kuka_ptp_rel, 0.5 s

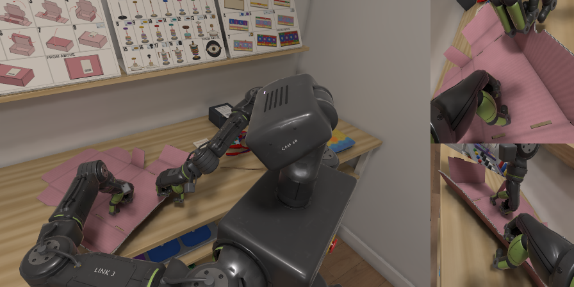R joints 99 35 -112 128 38 -60 86, 430 -34 788, 13 7 -99, 89 44 15, 9, tips 16 17 107, 20 37 68, 6 44 74, -10 41 66, -21 39 60. L joints 81 25 -87 74 94 -63 -32, 545 60 744, -2 19 -98, -23 96 18, 8, tips 14 -18 106, 20 -37 68, 6 -44 74, -10 -40 66, -22 -39 60. Torso joints 260. Base. Camera -79 387 1466, 49 -66 -57, -80 -61 2

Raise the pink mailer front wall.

R: PTP_REL {A1 4.58, A2 5.55, A3 1.18, A4 4.68, A5 5.29, A6 0.43, A7 -3.87}
L: PTP_REL {A1 1.43, A2 0.51, A3 1.09, A4 1.30, A5 0.40, A6 -1.14, A7 1.07}
L: GRIP(8.5)
